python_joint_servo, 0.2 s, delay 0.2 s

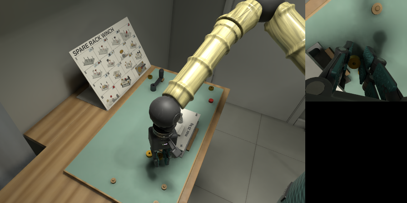R joints 118 15 67 116 -71 -65 -55, 549 123 57, 0 0 -100, 55 84 0, 23. Torso joints 523. Camera 308 439 701, 49 -54 -69, -73 -69 2
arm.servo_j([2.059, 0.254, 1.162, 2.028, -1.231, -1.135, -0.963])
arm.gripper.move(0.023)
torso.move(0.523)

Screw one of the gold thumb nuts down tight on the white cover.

arm.servo_j([2.080, 0.245, 1.186, 2.043, -1.207, -1.145, -0.942])
arm.gripper.move(0.012)
